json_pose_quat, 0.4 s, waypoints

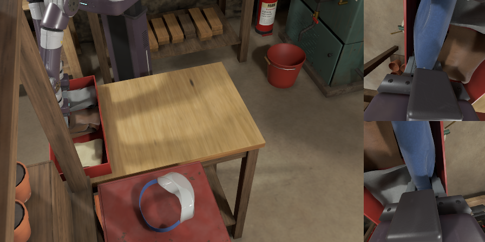R 455 143 823, 14 1 -99, 68 -72 10, 36. L 545 232 825, -1 -12 -99, -70 71 -8, 34. Base. Camera 1101 1148 1874, -57 -37 -74, -52 85 -3
{"right": {"position": [0.455, 0.143, 0.823], "rotation": [0.024, 0.926, 0.371, 0.069], "gripper": 0.036}, "left": {"position": [0.545, 0.232, 0.825], "rotation": [0.025, 0.377, -0.924, 0.054], "gripper": 0.034}, "base": [0.000, 0.000, 0.000]}

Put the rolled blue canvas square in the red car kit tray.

{"right": {"position": [0.453, 0.145, 0.828], "rotation": [0.024, 0.926, 0.371, 0.068], "gripper": 0.040}, "left": {"position": [0.544, 0.233, 0.830], "rotation": [0.025, 0.377, -0.924, 0.055]}}
